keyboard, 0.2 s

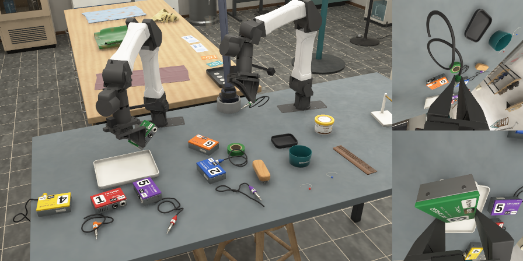R -225 744 1188, 5 99 -12, 64 -13 -76, 60. L 175 684 1349, -9 86 -51, 44 -42 -79, 11. Camera 831, -2 51 86, 100 4 0

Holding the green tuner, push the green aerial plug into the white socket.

R> d37 w15 i2 q7 l4 x10 L> d1 r6 s1 k2 e6 l3 x10
